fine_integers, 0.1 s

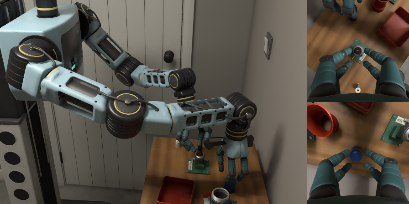R 614 -210 62, 0 0 -100, -26 97 0, 32, tips 19 -24 131, 19 24 131, -19 23 131, -19 -23 131. L 519 -98 75, 25 -38 -89, -85 -53 -1, 27, tips 19 22 131, 19 -21 131, -19 -21 131, -19 21 131. Base. Camera 441 -991 720, -6 88 -48, 100 7 0
61439,-21002,6238,-4073,31151,38,3179,1894,-2403,13090,1857,2396,13072,-1857,2338,13100,-1857,-2334,13096,51859,-9795,7488,24989,-13842,6048,2674,1857,2171,13083,1857,-2124,13113,-1857,-2124,13114,-1857,2122,13113,0,0,0

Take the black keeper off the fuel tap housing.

61456,-21010,6232,-4073,31152,44,2671,1894,-2003,12990,1857,1896,12972,-1857,1738,13000,-1857,-1734,12996,51846,-9796,7492,24988,-13841,6046,1800,1856,1771,13083,1857,-1624,13113,-1857,-1624,13114,-1857,1622,13113,-11,10,1
